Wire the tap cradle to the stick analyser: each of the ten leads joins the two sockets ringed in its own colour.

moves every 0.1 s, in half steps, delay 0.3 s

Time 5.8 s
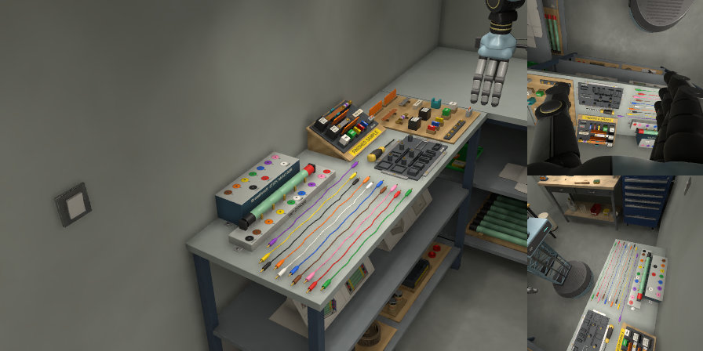C532 R663686659500600499449499414152t500408676i530590678m500590678r470590678e695561563

hold
B505500500
B518500500
B533500500
B542500500
B539500500
B527500500
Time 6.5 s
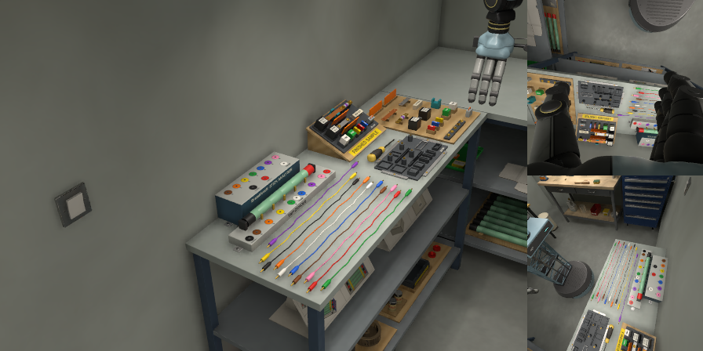C532 R660686661499600499449499414152t500408676i530590678m500590678r470590678e692561564

hold
hold
hold
hold
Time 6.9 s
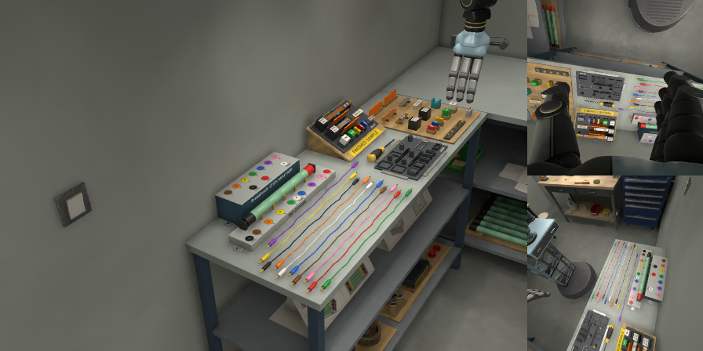C532 R647686668500600499449499414152t500408676i530590678m500590678r470590678e679561572

hold
Ri500502499r500502499
Ri500510495r500510495
Ri500520490r500520490
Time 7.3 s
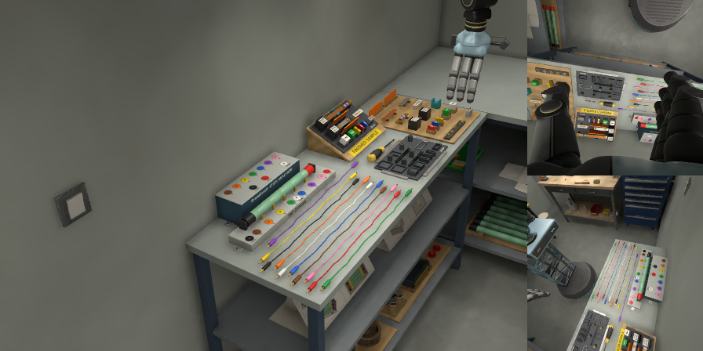C532 R647686668500600499449499414152t500408676i530590678m500590678r470590678e679561572

R500500500i500523487r500523487
Ri500524484r500524484
hold
Ri500509492r500509492
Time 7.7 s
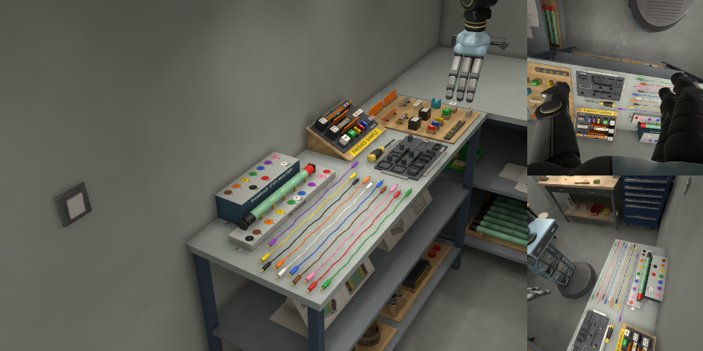C532 R647686668500600499449499414152t500408676i530605671m500590678r470605671e679561572

Ri500503497r500503497
Ri500502498r500502498
R493500493t500503500i500503497m500497500r500503497
R478504480500496500500t500507500m500494500
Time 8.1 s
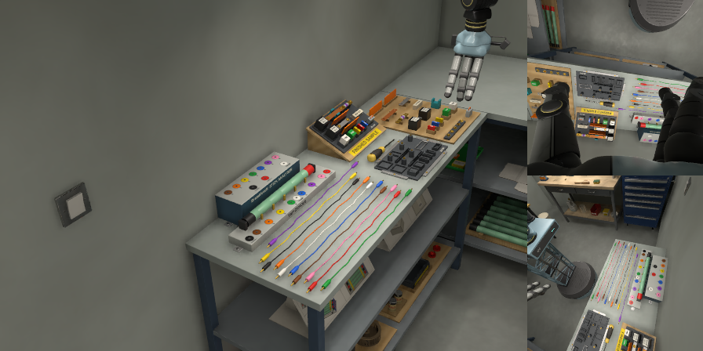C532 R647686668500600499449499414152t500407676i530622659m500590678r470622659e679561572

R459508464500492500500t500509500m500491500
R440512450500486500500t500510500m500490500
R429516441500482500500t500510499m500490499
R425520437502480500500t500508499m500490499
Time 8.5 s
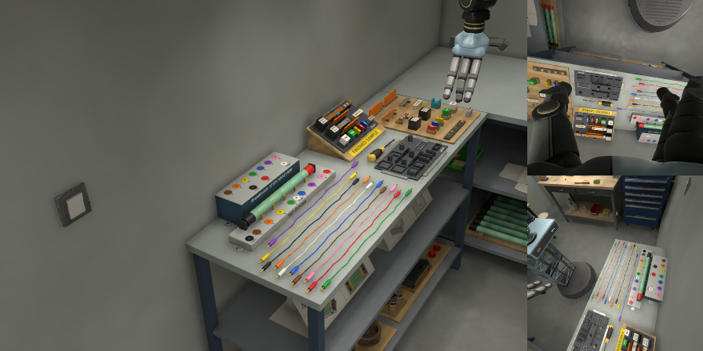C532 R645687666500600499451499413149t500413676i530621660m500585679r470621660e679561571

R427522437500482500500t500507500m500490500
R427524437500482500500t500506500m500490500
R427524439500482500500t500507500m500489500
R427526439500480500500t500508500m500489500
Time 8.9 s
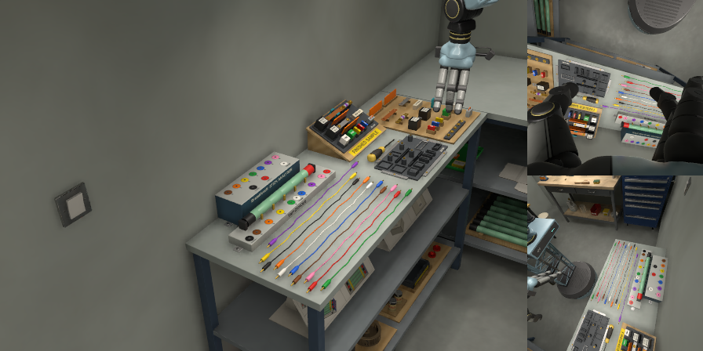C532 R631690654500600500462500408124t500424676i530621661m500571678r470621661e676559567

R429526439500480502500t500508500m500489500
R429530439498480502500t500508500m500489500
R429530439498482502500t500508499m500489498
R429530439500482500500t500509500m500489493
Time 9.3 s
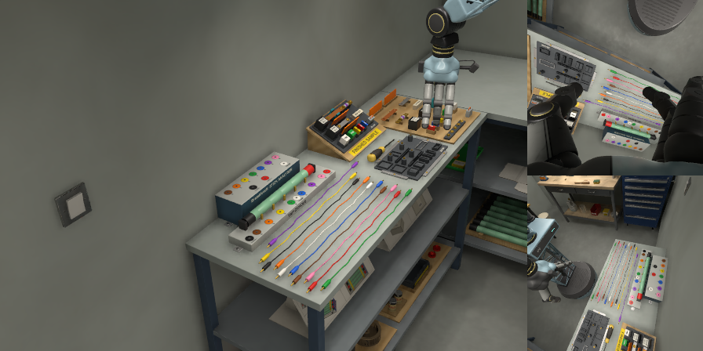C532 R616695641501600500474500403103t500432676i530620661m500558678r470621661e672559564

R429530441500480500500t500509500m500489488
R431532440500480500500t500510500m500489485
R429534441500480502500t500509500m500490489
R429534439500482502500t500509496m500490494
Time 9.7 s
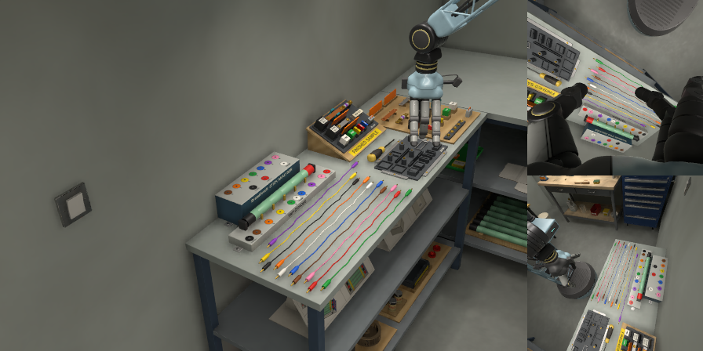C532 R602701629500600500487500401079t500441676i530620661m500543673r470620661e667560565

R431534441500482502500t500510490m500490498
R431536441500482500500t500511486m500490500
R431536441500480500500t500511485m500495500
R429536441500480502500t500510490m500495500
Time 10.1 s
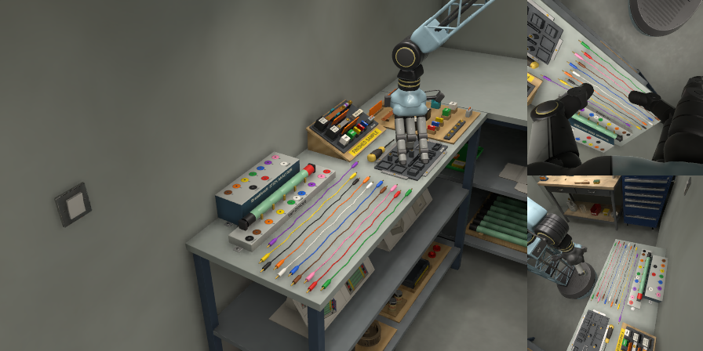C532 R587708616500600500501500400055t500452674i530620661m500530660r470620661e660562567

R431536441500480502500t500508495m500496500
R433538442498482500500t500507499
R431538441500482500500t500506501
R431540441500482502500t500506501
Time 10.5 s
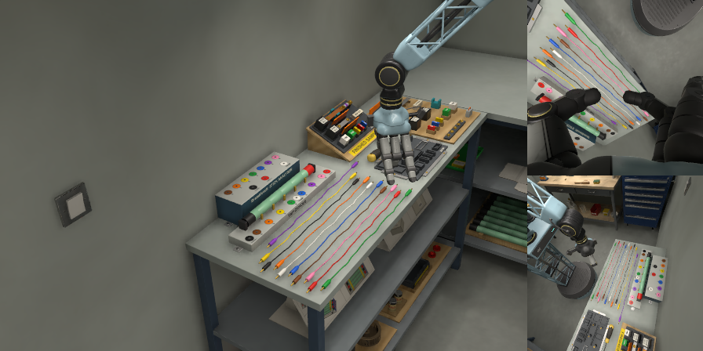C532 R573716604500600500515500401032t500466658i530620661m500522660r470620661e651566570

R433540442500480502500t500505501
R435540444500480502500t500505500
R433542444500480500500t500501500
R433542442500482500500t500501499i500503497m500496499r500503497
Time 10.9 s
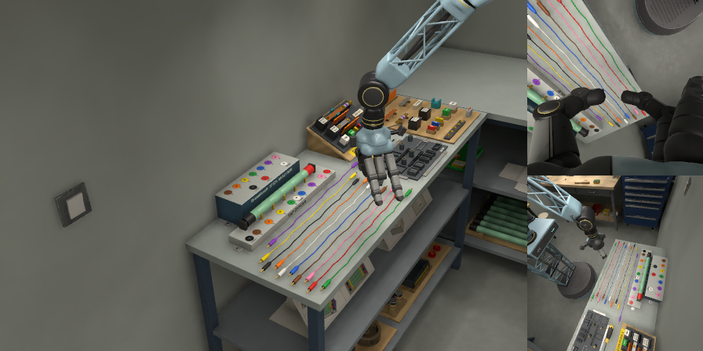C532 R559724592500600500527500404023t500473658i530620661m500520660r470620661e639571572

R433544442500482502500t500501500i500504496m500499500r500504496
R435544444500482502500t500501500m500499500
R435544444500480502500t500502500i500503497m500502500r500503497
R435546446500480502500t500502500
